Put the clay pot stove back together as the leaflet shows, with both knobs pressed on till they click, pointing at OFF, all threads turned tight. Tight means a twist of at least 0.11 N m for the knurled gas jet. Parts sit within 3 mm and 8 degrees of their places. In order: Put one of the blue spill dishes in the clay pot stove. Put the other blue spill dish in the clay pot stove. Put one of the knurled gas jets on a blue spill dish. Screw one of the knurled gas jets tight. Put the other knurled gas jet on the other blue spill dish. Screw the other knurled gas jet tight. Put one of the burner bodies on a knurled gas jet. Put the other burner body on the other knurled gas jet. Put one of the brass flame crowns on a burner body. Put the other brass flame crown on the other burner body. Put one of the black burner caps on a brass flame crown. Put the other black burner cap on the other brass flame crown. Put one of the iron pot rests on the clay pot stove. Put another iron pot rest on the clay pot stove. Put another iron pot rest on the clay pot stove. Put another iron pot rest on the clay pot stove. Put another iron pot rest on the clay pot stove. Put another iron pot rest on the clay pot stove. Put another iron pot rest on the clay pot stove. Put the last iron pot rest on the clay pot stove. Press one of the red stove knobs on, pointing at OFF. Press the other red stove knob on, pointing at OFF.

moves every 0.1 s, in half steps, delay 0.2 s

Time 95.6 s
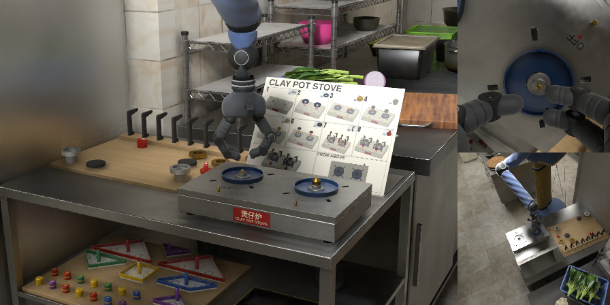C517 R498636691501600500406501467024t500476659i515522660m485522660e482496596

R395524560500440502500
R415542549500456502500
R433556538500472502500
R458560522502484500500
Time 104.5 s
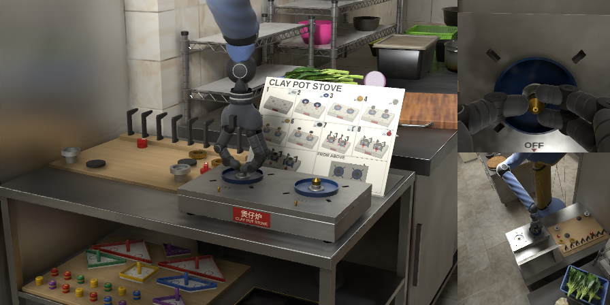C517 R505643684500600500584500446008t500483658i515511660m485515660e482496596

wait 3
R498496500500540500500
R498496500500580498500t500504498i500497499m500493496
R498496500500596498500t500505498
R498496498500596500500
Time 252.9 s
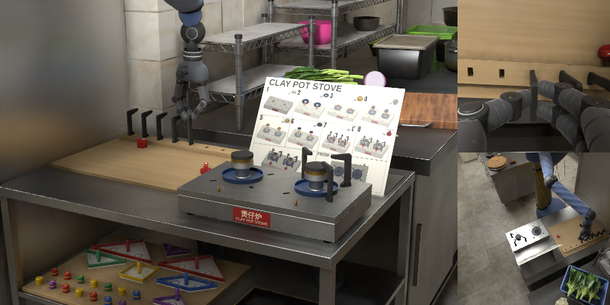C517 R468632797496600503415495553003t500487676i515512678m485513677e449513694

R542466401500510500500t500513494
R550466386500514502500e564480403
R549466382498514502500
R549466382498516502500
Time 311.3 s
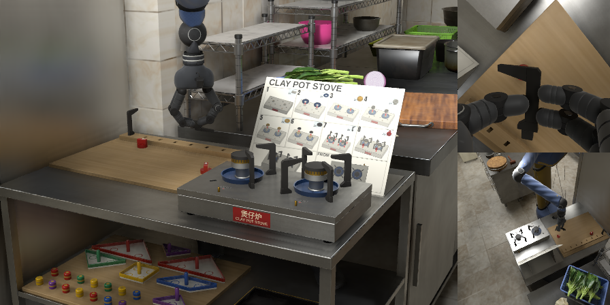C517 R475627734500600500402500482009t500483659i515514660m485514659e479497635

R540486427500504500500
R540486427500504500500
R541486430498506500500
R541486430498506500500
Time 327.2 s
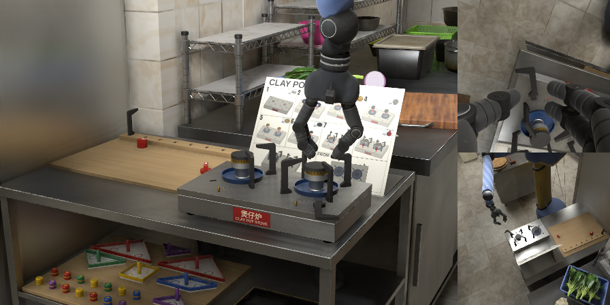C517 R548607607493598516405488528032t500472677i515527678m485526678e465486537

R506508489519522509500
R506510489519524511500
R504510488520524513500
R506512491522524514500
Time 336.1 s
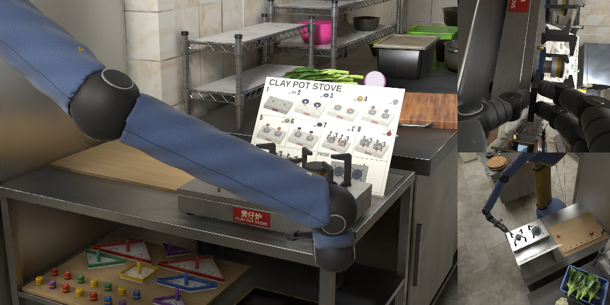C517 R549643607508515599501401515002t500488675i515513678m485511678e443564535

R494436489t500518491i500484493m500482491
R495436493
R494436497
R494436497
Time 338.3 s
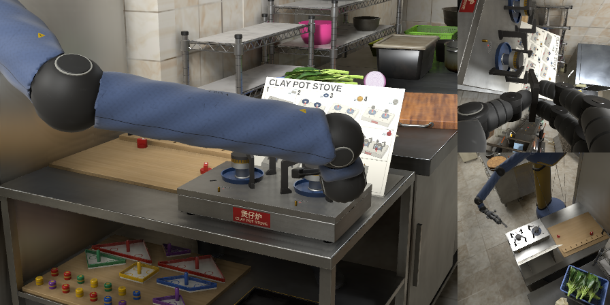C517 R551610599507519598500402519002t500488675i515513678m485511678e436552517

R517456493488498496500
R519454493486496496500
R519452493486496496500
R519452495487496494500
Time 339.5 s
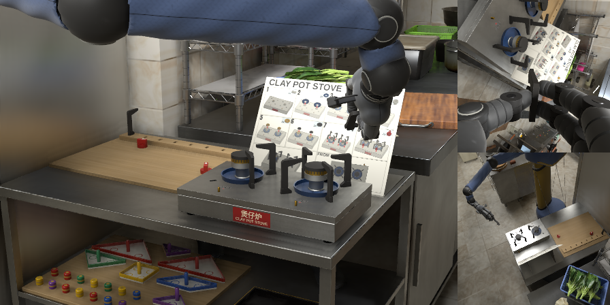C517 R565583595503550587485414549002t500488675i515513678m485511678e449516516

R513458518483494491500
R511460520485494492500
R508462524485492492500
R508466526485492492500
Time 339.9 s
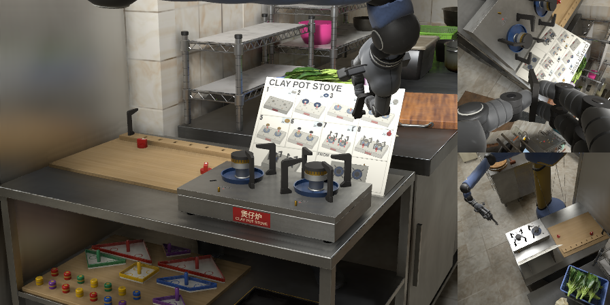C517 R569573598502561579477424560002t500488675i515513678m485511678e453504519

R508468526485494494500
R506472525485494494500
R506474527487494492500t500516493i500483493
R504478525489496492500
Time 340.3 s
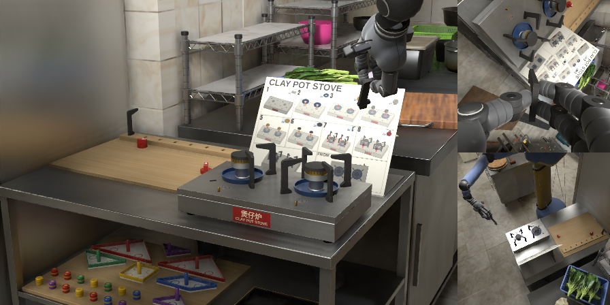C517 R571567603501570571469432567002t500488675i515513678m485511678e457494524

R502480525489496494500
R500484524491496494500
R501486522493496495500
R499488518493496495500
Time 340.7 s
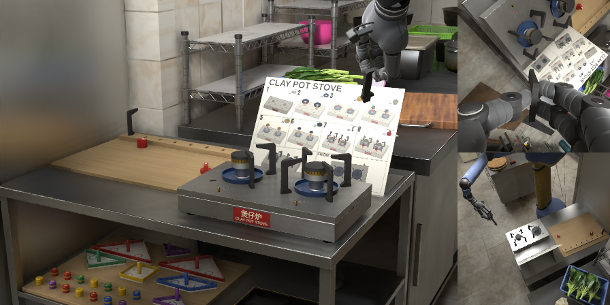C517 R572564607502575566464439571002t500487675i515513678m485511678e459488527

R500490514494496497500
R498492512496498497500
R496494510
hold
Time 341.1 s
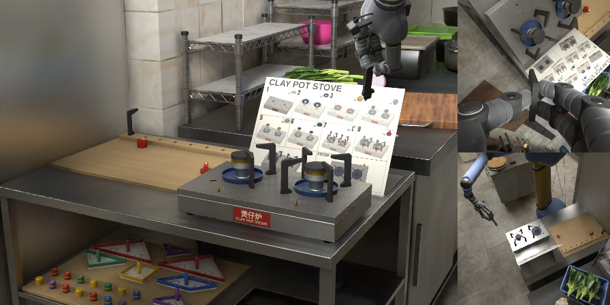C517 R573563610503578562460444572002t500487675i515513678m485511678e460485529

hold
hold
hold
R497496504498498500500
R499494508
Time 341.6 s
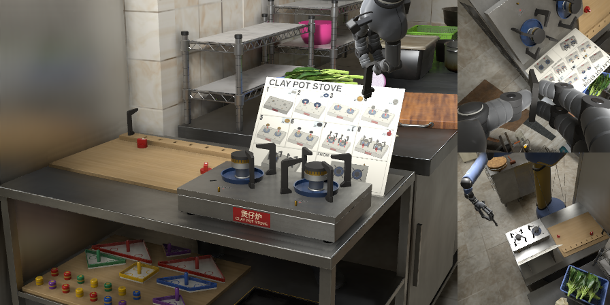C517 R573562611503578562460444573002t500487675i515513678m485511678e460485529

R498494512498498500500
R498494514496498499500
R498492514494498499500
R497492518494498501500
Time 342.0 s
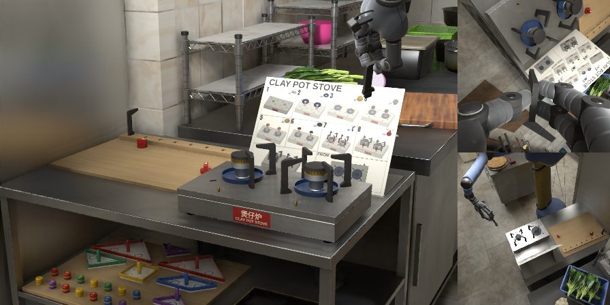C517 R573562612502580561459446573002t500487675i515513678m485511678e461484531

R499494520494496501500
R499494522492494501500
R498494524490494500500
R496494528490496500500
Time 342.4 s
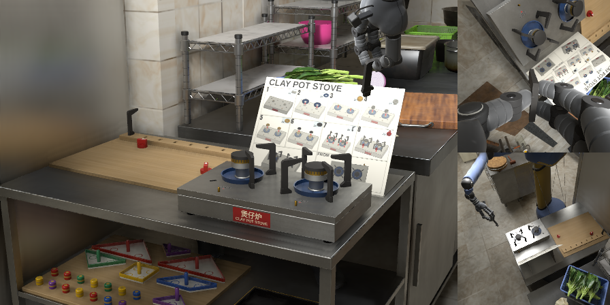C517 R574561616500583556457449574002t500487675i515513678m485511678e464480537

R495496530490494498500
R495498530490494498500e525478559
R495500532488494500500
R495504534488492500500
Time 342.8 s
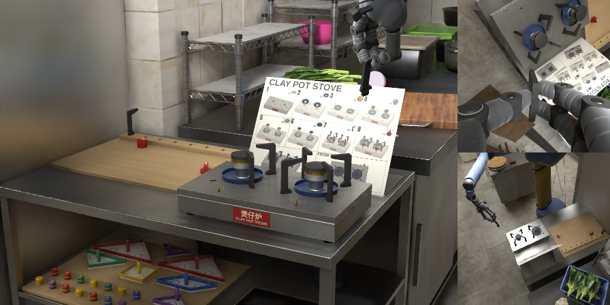C517 R574561621498586551454454576002t500487675i515513678m485511678e467475544

R494506536488492498500
R493508533486492498500
R490512535486492498500
R490514535486492498500t500516493i500483491m500480490e524490569
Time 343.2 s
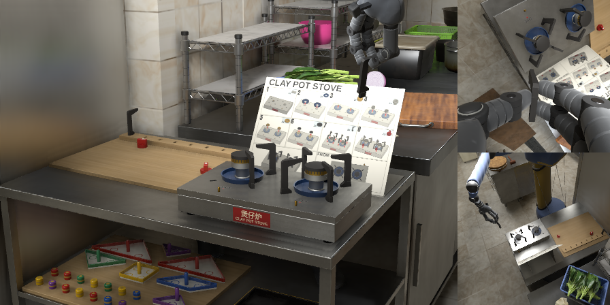C517 R573563628496591541448463577002t500487675i515513678m485511678e471471553

R488518535484490498500
R486520534484490498500
R485524534486490498500
R485526532484492498500e520504566
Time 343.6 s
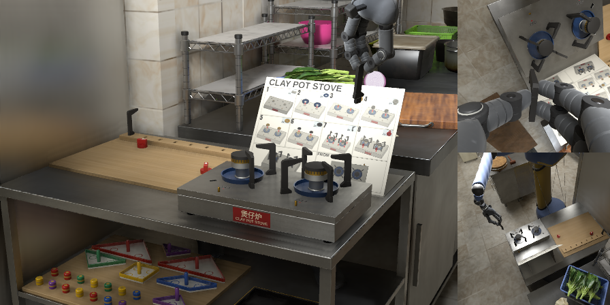C517 R572567635495595532443471577002t500487676i515512677m485511678e474468563

R483530530484492498500e518504564
R481534529485490496500e517508559
R480534525486490496500e516516553
R480536523486490496500e514516551
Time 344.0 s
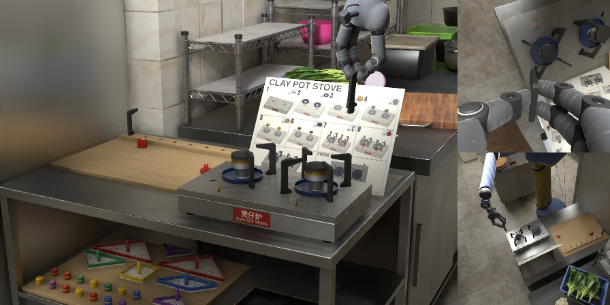C517 R568575642495598519437482575002t500487676i515512677m485511678e476467572

R481536519486492496500e513514549
R479536517486492496500e511516544
R480534513488492496500e510520538
R482530509490494496500e509518534
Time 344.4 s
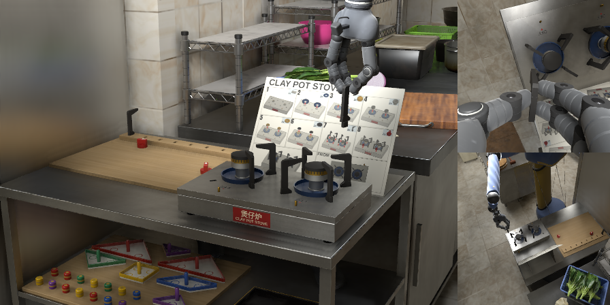C517 R565583646497599510432490573002t500487676i515512677m485511678e478468579

R485526506492496497500e507514532
R485522506494496497500
R485518504494496497500
R490512500
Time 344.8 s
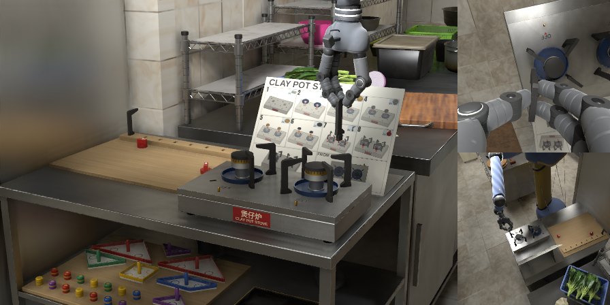C517 R562591649499600502429498570002t500487676i515512677m485511678e478469582

R492506499498498500500
R494500499498498500500
hold
R496496497
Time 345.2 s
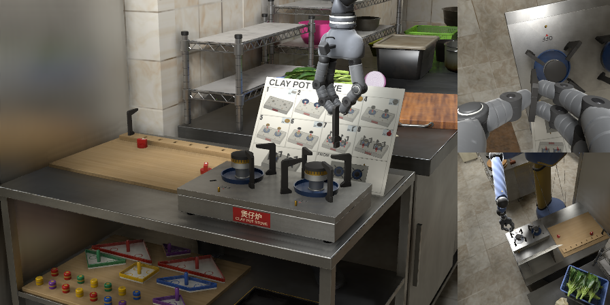C517 R561594649500600500427500569002t500487676i515512677m485511678e479470584

hold
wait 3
R499496496
R499496494
R497494493
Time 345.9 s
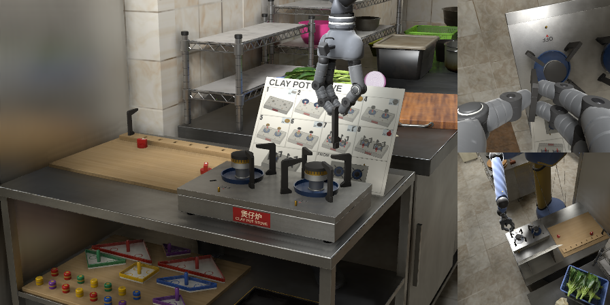C517 R561594649500600500427500569002t500487676i515512677m485511678e479470584

hold
hold
hold
R487496508500506500500
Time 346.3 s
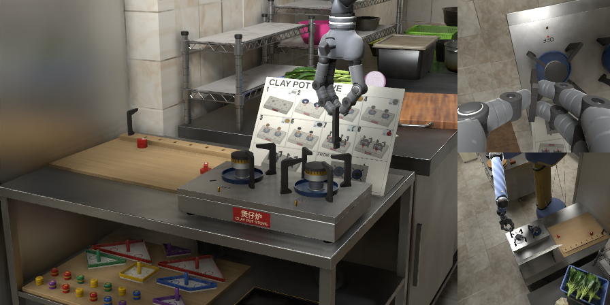C517 R561594649500600500427500569002t500487676i515512677m485511678e479469583

R473496520500514500500
R454496535500530500500
R438496549500546500500
R428496558500560498500
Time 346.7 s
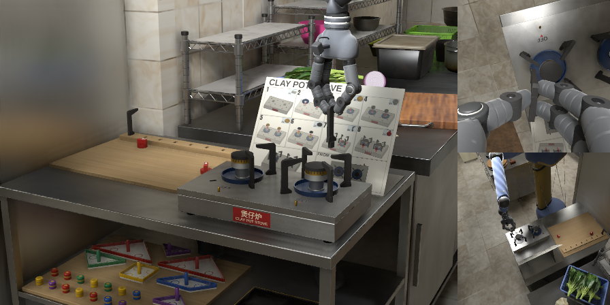C517 R556594653500600500436500577002t500487676i515512677m485511678e478469582

R426498561500570498500
R426498559500576500500
R430498558500578500500
R435496554500578500500t500515494i500483492m500480490
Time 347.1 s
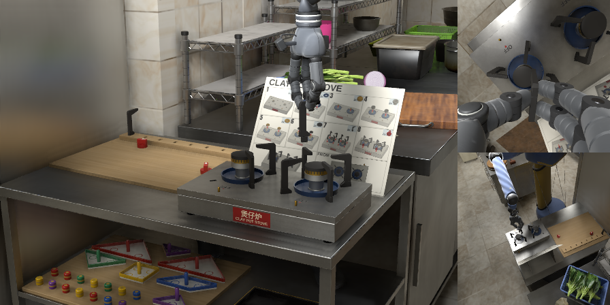C517 R539594668501600499489501599002t500487676i515512677m485511678e479472582

R435496553500578498500
R433496552500578498500
R431498552500578498500
R431500554502578498500
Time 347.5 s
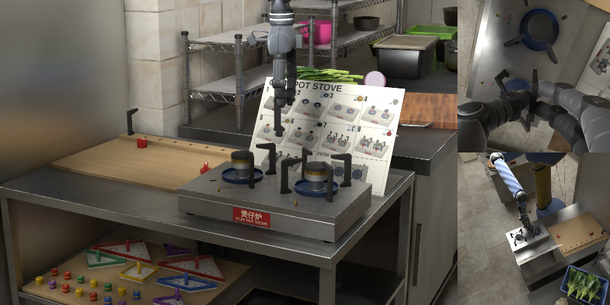C517 R527594678502600499539500592002t500487676i515512677m485510678e480477584

R430508560502576498500
R426520561500572498500
R428540558500564498500
R438558549503550496500
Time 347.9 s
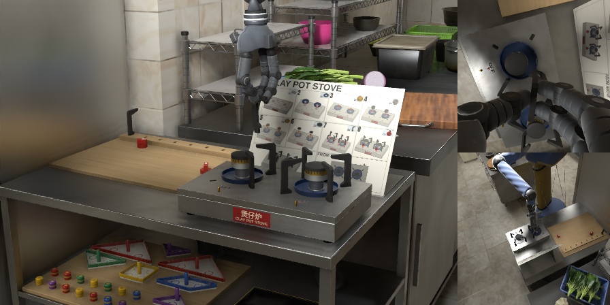C517 R512597691503600498582498557002t500487676i515512677m485510678e481483592

R454568535502532498500
R468570521500518498500
R482562509500508500500
R491548503502504500500
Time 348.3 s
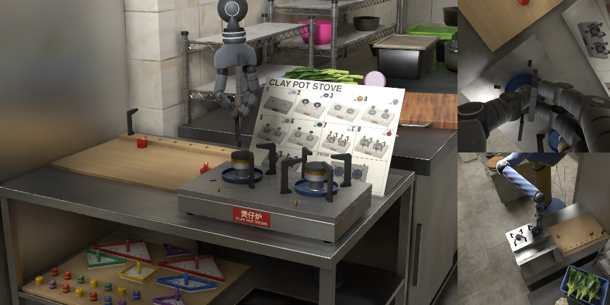C517 R502612700504600497595497532002t500487676i515512677m485510678e482490601

R494534499
R496520497
R498508498
R498502498
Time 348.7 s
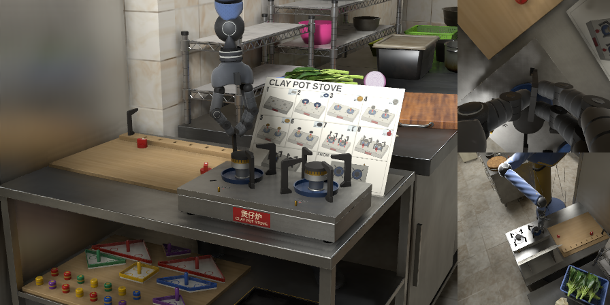C517 R501621701504600498595497531002t500487676i515512677m485510678e482493603

hold
hold
hold
R496494497500500502500
R496496497499500506500
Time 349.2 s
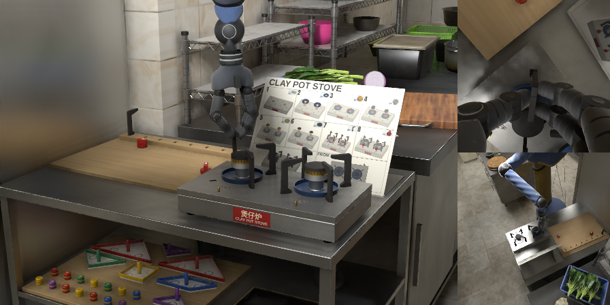C517 R501622701504600498595497531002t500487676i515512677m485510678e482493603

R498498500501498508500
R498504500
R498506498
R496506497
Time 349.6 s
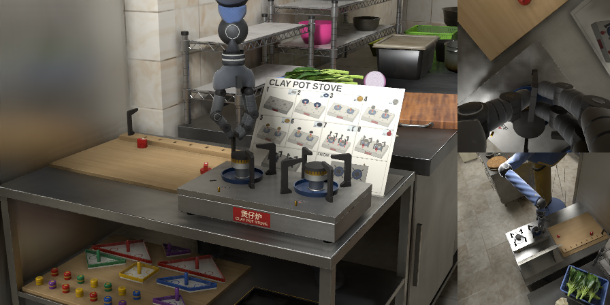C517 R500623701500600498595501532002t500487676i515512677m485510678e482494604

R496506497
R496506497
R498506498
R498506498
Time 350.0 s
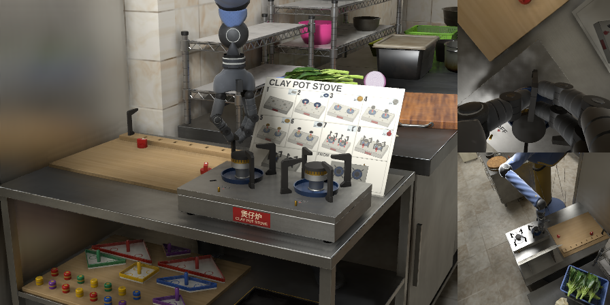C517 R500625701500600498595501531002t500486676i515512677m485510678e482494604

R498506498
R496506499
R496504499
R498496498
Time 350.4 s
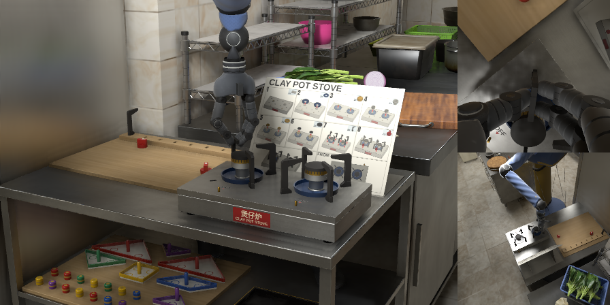C517 R500627700500600498595501531002t500487676i515512677m485510678e482495605

hold
R498496500t500517493i500484493
R496496499
hold
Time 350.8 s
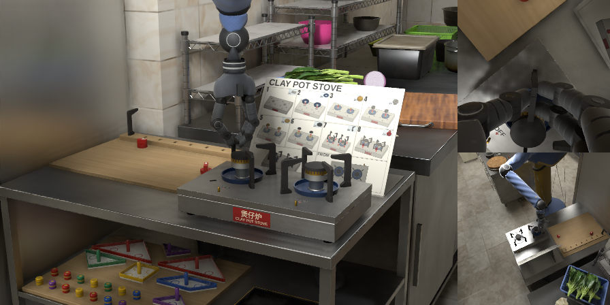C517 R501627700500600498595501531002t500486676i515512677m485510678e482495605

hold
Rt500516493i500485493m500482491
Rt500508497i500493497m500491496
Rt500499500i500501500m500501500
R498498500t500498500i500502500m500502500
Rt500497500i500503500m500503500
Rt500497500i500503500m500503500
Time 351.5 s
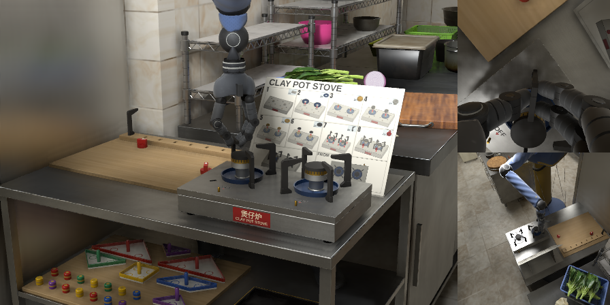C517 R500627700500600498595501531006t500485677i515514678m485512678e482495605

Rt500494500i500506500m500507500
R496496497t500496500i500504500
Rt500497500m500505500
Ri500501501
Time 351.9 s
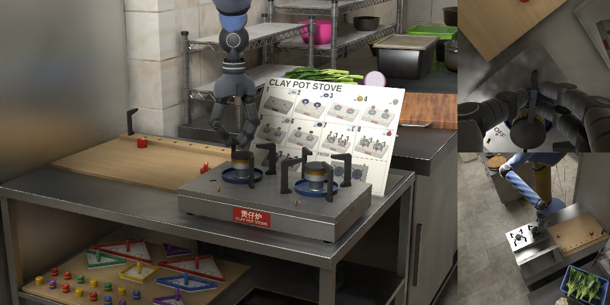C517 R500627701500600498595501531017t500479677i515519677m485518678e482495605

hold
hold
R498476498
R496458501t500498500i500502500m500502500
R485454518500496500500
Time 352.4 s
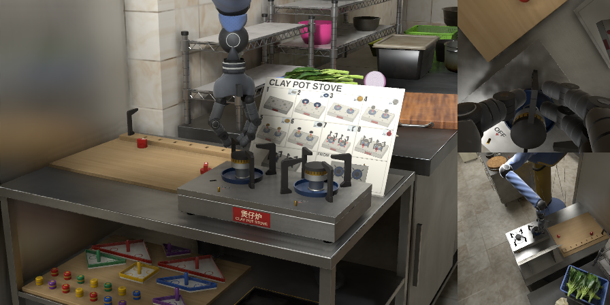C517 R500624701500600498595501531019t500479677i515520678m485520678e482494605

R472464538498488500500
R453478567498478500500
R439492594500468502500
R431500605500460502500
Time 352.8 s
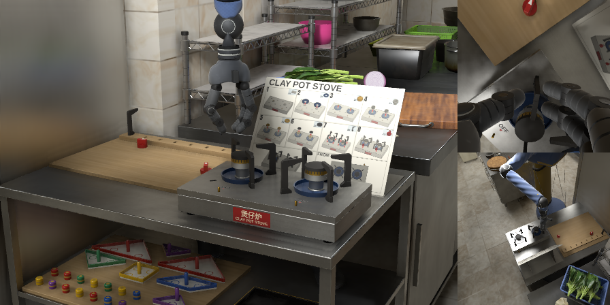C517 R495618709500600498592501540022t500477677i515521678m485522678e482498609

R429502604500454500500
R429502602502450500500
R429502602502446502500
R427502602502444502500e472546603
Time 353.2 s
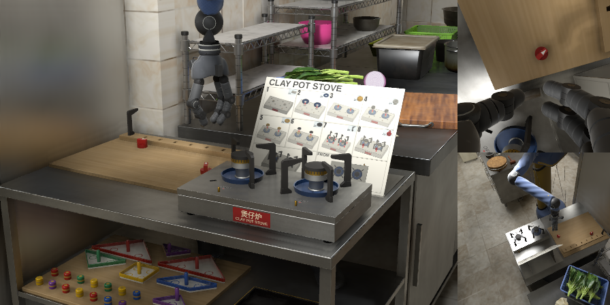C517 R480619732499600498573502568022t500477677i515522678m485522678e480511628

R429504604502442500500e467532604
R429504606504438501500e465520606
R429504604504436501500e461514603
R431502603504436501500e456518602
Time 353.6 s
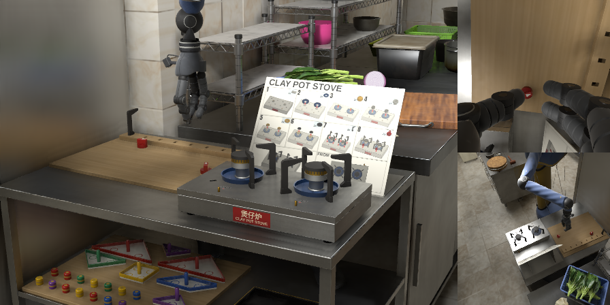C517 R463621758498600499531502595022t500477677i515522678m485522678e473518650

R429502602504438501500e450518601
R429504602504438501500
R429502602506438501500
R429504602506438499500
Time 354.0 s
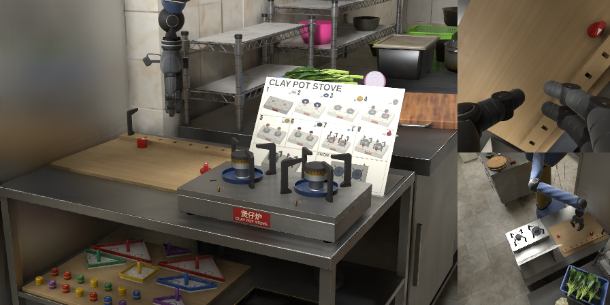C517 R448623781497600500484500599022t500477677i515522678m485522678e462521672

R429504602506440499500e430502600
R429504602504444499500e422476607
R429504602504448499500e416450608
R431502601506452499500e410442607
